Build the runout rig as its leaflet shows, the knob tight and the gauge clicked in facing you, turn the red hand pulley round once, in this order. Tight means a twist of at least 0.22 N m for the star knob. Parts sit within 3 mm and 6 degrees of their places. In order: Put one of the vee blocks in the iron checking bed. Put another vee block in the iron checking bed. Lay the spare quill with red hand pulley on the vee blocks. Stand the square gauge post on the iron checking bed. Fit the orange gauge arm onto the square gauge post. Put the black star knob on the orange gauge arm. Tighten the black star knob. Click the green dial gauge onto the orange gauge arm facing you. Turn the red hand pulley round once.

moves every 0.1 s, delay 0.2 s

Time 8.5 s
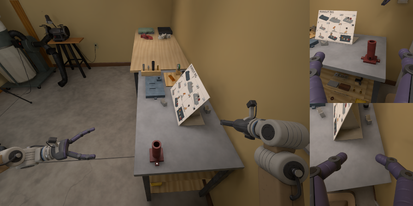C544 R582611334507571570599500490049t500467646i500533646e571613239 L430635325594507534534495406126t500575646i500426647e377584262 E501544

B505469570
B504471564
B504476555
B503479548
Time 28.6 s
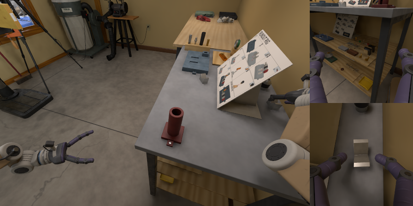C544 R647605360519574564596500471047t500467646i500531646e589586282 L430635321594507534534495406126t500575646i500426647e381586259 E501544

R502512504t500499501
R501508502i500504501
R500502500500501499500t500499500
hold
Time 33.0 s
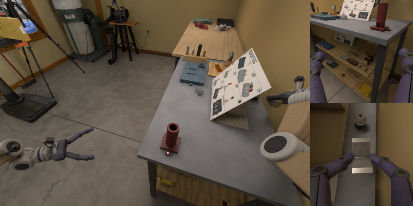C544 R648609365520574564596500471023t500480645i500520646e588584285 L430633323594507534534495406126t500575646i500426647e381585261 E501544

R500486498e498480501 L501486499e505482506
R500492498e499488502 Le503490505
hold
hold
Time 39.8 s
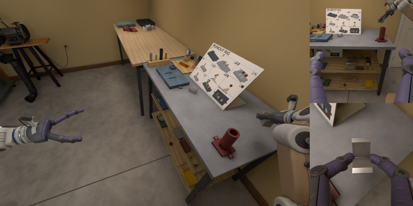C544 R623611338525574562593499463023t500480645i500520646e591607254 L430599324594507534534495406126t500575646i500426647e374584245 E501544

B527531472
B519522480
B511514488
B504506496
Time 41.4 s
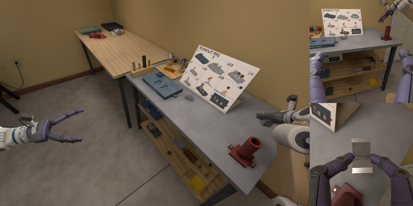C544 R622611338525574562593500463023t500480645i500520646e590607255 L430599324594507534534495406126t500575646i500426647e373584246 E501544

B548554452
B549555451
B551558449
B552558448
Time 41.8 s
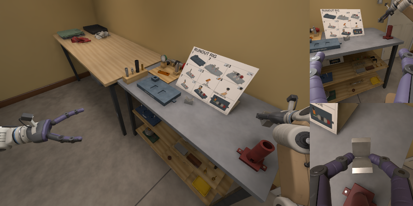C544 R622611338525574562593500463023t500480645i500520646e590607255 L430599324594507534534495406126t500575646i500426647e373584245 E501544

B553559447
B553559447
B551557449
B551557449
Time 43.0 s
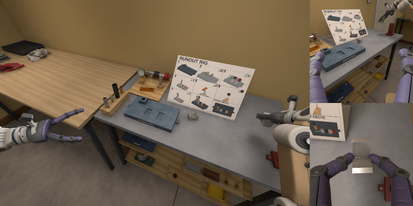C544 R623611338525574562593500462023t500480645i500520646e590607254 L430599324594507534534495406126t500575646i500426647e373584245 E501544

B526530474
B521525479
B517521482
B512515487
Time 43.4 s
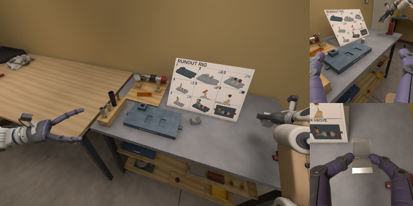C545 R623611338525574562593499463023t500480645i500520646e591607254 L430599324594507534534495406126t500575646i500426647e374584244 E501544

B508509491
hold
hold
hold
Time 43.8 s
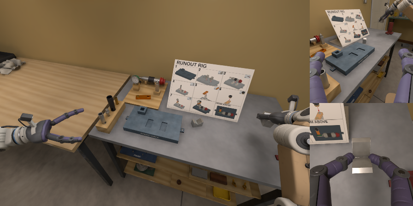C544 R623611337525574562593499462023t500480645i500520646e591607254 L430599324594507534534495406126t500575646i500426647e373584245 E501544

hold
hold
hold
hold
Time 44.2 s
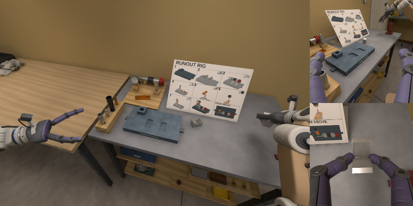C544 R622611338525574562593500463023t500480645i500520646e590607254 L430599324594507534534495406126t500575646i500426647e373584245 E501544

hold
B501502499
B504510494
B508522487
B513534479
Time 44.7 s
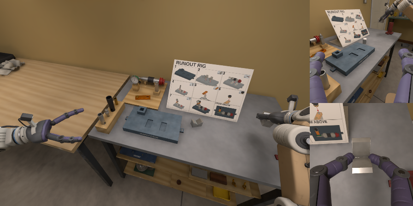C544 R622611338525574562593500463023t500480645i500520646e590607255 L430599324594507534534495406126t500575646i500426647e373584245 E501544

B518544473
B521552468
B524559464
B525562461
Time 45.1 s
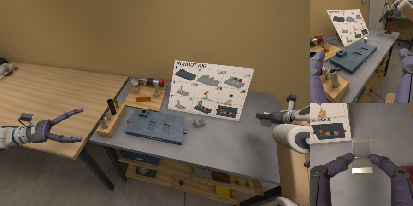C544 R622611338525574562593500463023t500480645i500520646e590607255 L429599324594507534534495406126t500575646i500426647e372584246 E501544

B526563461
B524560463
B522555467
B520549470
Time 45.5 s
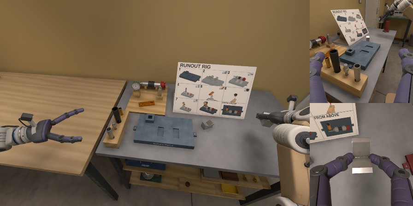C544 R622611338525575562593500463023t500480645i500520646e587607255 L430599324594507534534495406126t500575646i500426647e370584248 E501544

B515537477
B510527483
B505513492
hold
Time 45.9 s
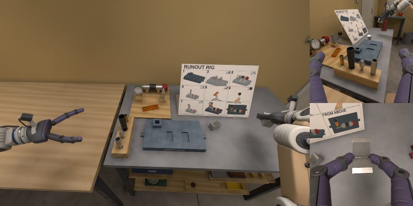C544 R623611338526574562593499462023t500480645i500520646e590607254 L430599324594507534534495406126t500575646i500426647e373584246 E501544

hold
hold
hold
hold
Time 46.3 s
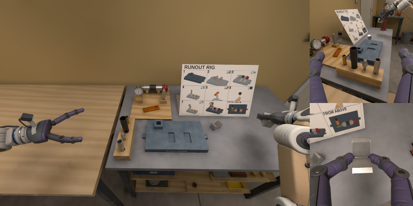C544 R623611338525574562593500462023t500480645i500520646e590607254 L430599324594507534534495406126t500575646i500426647e373584245 E501544

hold
hold
R490501498500499500500
R477504498500497500500
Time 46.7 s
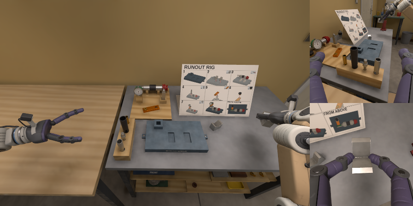C544 R622611338525574562593499463023t500480645i500520646e591607254 L430599324594507534534495406126t500575646i500426647e373584245 E501544

R463507498500496500500
R455509498500495500500
R451511498500495500500
R449511498501494501500
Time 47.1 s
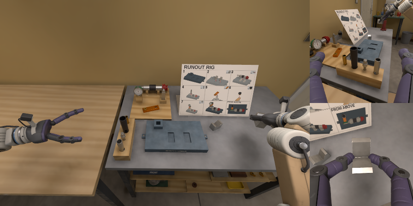C544 R616613338524575562594499465023t500480645i500520646e591608251 L430599324594507534534495406126t500575646i500426647e373584245 E501544

R448511498501494501500
R447510498500494501500
R448510498500494501500
R447511498500493501500
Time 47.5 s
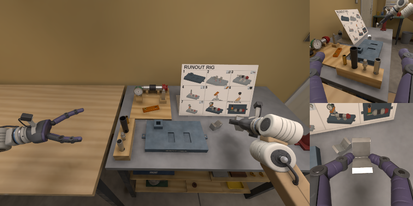C544 R596618338520574564596499471023t500480645i500520646e598607246 L430599324594507534534495406126t500575646i500426647e373584245 E501544

R447511498500493501500
R447510498500494501500
R448509497500494501500
R448510497500493501500
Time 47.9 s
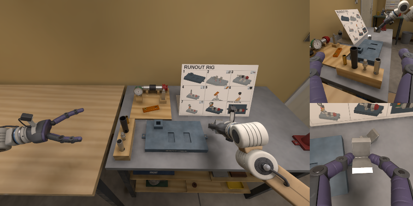C544 R575624338515575565598499479023t500480645i500520646e605601253 L430599324594507534534495406126t500575646i500426647e373584245 E501544

R449511497501493501500
R453513498501494501500
R468516498
R483517498
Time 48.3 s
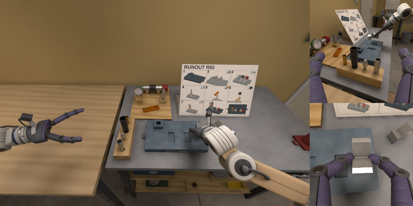C544 R552630337509574566599499488023t500480645i500520646e602597264 L430599324594507534534495406126t500575646i500426647e373584245 E501544

R494511498500499501500
hold
hold
hold
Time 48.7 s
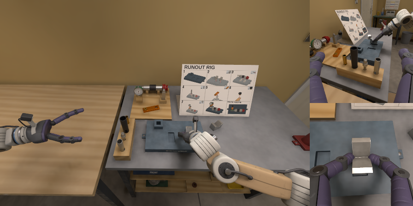C544 R543637337506574567600499491023t500480645i500520646e596598267 L430599324594507534534495406126t500575646i500426647e374584245 E501544

hold
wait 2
R500497498
hold
hold
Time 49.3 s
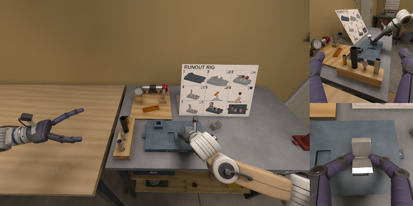C544 R542637337506574567600500491023t500480645i500520646e596599266 L430599324594507534534495406126t500575646i500426647e374584245 E501544

hold
R501503497
R501508496
R500511496500499500500
R500509498
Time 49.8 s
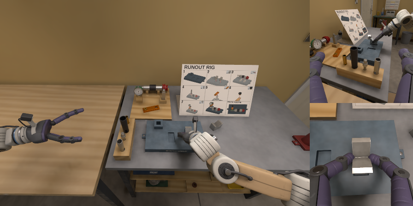C544 R542638337506574567600500491023t500480645i500520646e596599266 L430599324594507534534495406126t500575646i500426647e374584245 E501544

R501506498
hold
hold
R501500498t500521491i500469485
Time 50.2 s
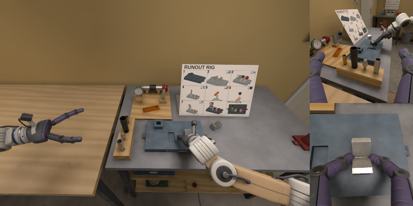C544 R542642336505574567600500492023t500480645i500520646e596600264 L430599324594507534534495406126t500575646i500426647e374584245 E501544

Rt500507498i500489497
Rt500499500i500501500
Rt500497500i500503500
Rt500496500i500505500
Rt500489500i500511500
Rt500487500
Rt500488501i500509501
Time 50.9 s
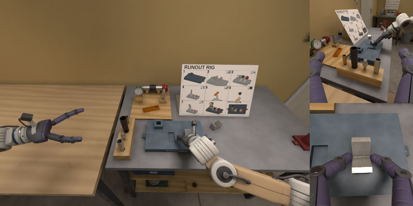C544 R542642336505574567600500492031t500476645i500524646e596600264 L430599324594507534534495406126t500575646i500426647e374584245 E501544

Rt500492501
Ri500505501
Rt500501500i500498500
Rt500508499i500490498
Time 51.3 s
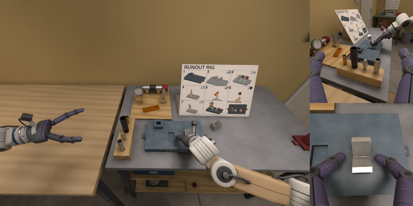C544 R542642336505574567600500492052t500463646i500532646e596600264 L430599324594507534534495406126t500575646i500426647e374584245 E501544

Rt500515497i500481495
Rt500518496i500476493
Rt500498501i500508502
Rt500490503i500515504
Rt500489503i500517503
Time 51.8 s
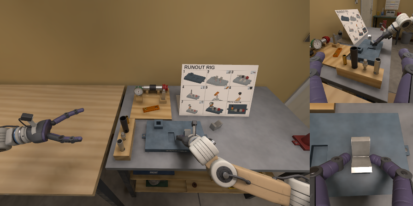C544 R542643336505574567600500492027t500476644i500519644e596600264 L430599324594507534534495406126t500575646i500426647e374584245 E501544

Rt500492502i500509501
Rt500495501i500505500
R501498498
R500490493i500499500
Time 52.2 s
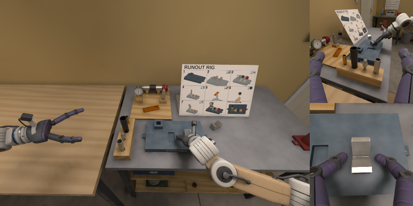C544 R542642336505574567600500492050t500467647i500533647e596600264 L430599324594507534534495406126t500575646i500426647e374584245 E501544

R499483489t500498500i500498500
R500486490t500502499i500497500
Rt500504499e505496502
hold
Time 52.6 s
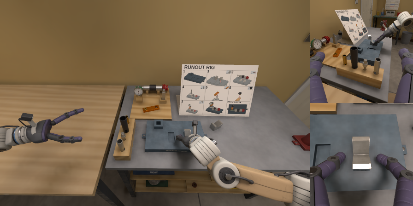C544 R542639334505574567600500492054t500463647i500534647e598597267 L430599324594507534534495406126t500575646i500426647e374584245 E501544

Re503502494
hold
R503496498t500493500i500507500
R510487493501497501500t500485500i500515500e512503486
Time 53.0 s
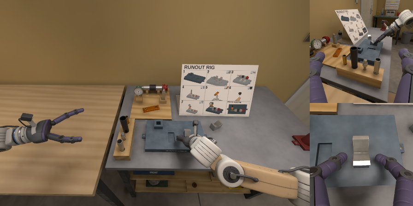C544 R542638333505574567600500492049t500467646i500532647e600596268 L430599324594507534534495406126t500575646i500426647e374584245 E501544

R518480490502495501500e520505475
R525484494502493501500
R527492501503492501500
R528497505503492501500
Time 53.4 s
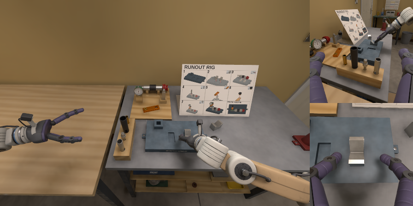C544 R545633331503573568600500496072t500455646i500544647e605596263 L430599324594507534534495406126t500575646i500426647e374584245 E501544

R529496507504492500500e471529445
R535496507505492500500e465523458
R539496508505492500500e480510480
R540499505504491500500e503499496
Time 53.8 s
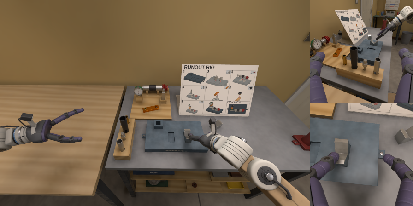C544 R554632332495572569600502506078t500452646i500547647e599607240 L430599324594507534534495406126t500575646i500426647e373584245 E501544

R541499506503490501500e524490503
R549498508504487501500
R557497511505484501500
R553502514506484501500
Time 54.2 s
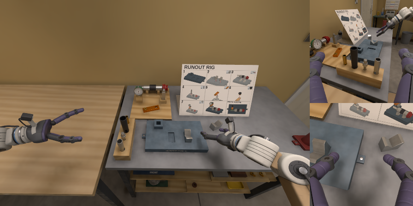C544 R571631336484567573598501520078t500452646i500547647e599608235 L430599324594507534534495406126t500575646i500426647e374584245 E501544

R540508516505488502500e526482510
R521513515503493501500
R506515512
R498510507
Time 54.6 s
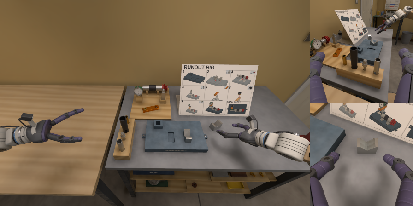C544 R590632342468561573592501540078t500452646i500547647e613600238 L430599324594507534534495406126t500575646i500426647e373584245 E501544

hold
hold
R500500500
R496506507
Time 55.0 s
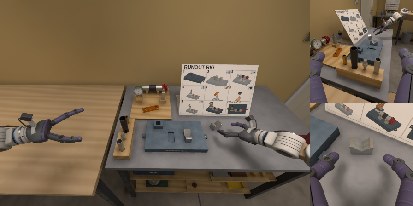C544 R592636345466560572591500542078t500452646i500547647e613599240 L430599324594507534534495406126t500575646i500426647e373584245 E501544

R493512516501500500500t500501500
R491514519t500507500i500491500
R492514519t500503500i500497500
R492512516t500508499i500488499
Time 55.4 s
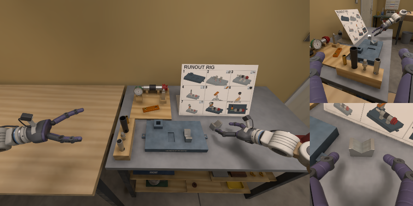C544 R590638348466560572591500542078t500452646i500547647e611600243 L430599324594507534534495406126t500575646i500426647e373584245 E501544

R493510513t500499500i500501500
R496505507
Ri500505500
hold
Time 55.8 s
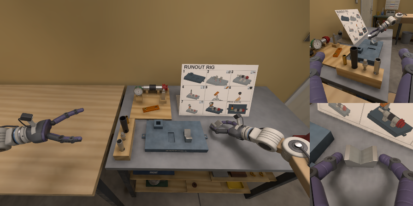C544 R587645356466560573591500542063t500459646i500539646e607601250 L430599324594507534534495406126t500575646i500426647e373584245 E501544

Rt500505500i500495500
Ri500495500
Rt500505500i500495500
Rt500505500i500495500
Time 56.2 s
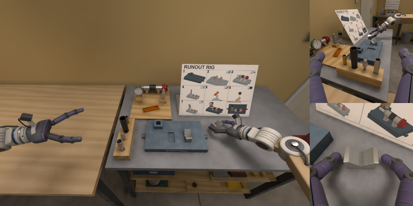C544 R586645357466560573591500542071t500456646i500543647e607601250 L430599324594507534534495406126t500575646i500426647e373584245 E501544

Rt500505500i500495500
Rt500505500i500495500
Rt500505500i500495500
Rt500501500i500499500
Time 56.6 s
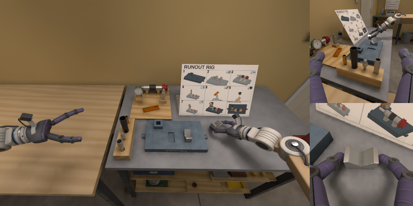C544 R586645357466560573591500542056t500464646i500536647e607601250 L430599324594507534534495406126t500575646i500426647e373584245 E501544

Rt500512497i500483496
Rt500523493i500467489
Rt500531489i500457482
R501499499
Rt500531489i500457482
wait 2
R500488499
R499476498500499500500
R494464498501496500500
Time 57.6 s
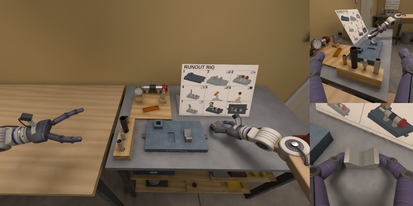C544 R586645357466560573591500542049t500467646i500533646e607601250 L430599324594507534534495406126t500575646i500426647e373584245 E501544

R487459495500492500500
R476457492500488500500
R468459490500483500500
R459470487500478501500
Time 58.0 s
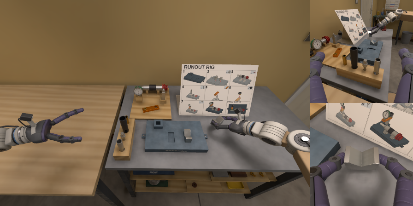C544 R583634355463560571588500547049t500467645i500533646e609599251 L430599324594507534534495406126t500575646i500426647e373584245 E501544

R452481486500474501500e502484524
R449492485500473501500e504482524
R449495484501472500500e502480527
R448497483500472500500e497480530
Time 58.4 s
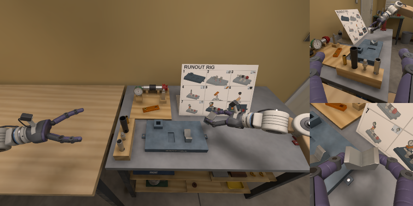C544 R567623351445560558572500569049t500467645i500533646e611594259 L430599324594507534534495406126t500575646i500426647e373584245 E501544

R447497484500472501500e490479535
R447500484500472501500e485477538
R448503485500473501500e480475539
R454513487500476500500e473478536
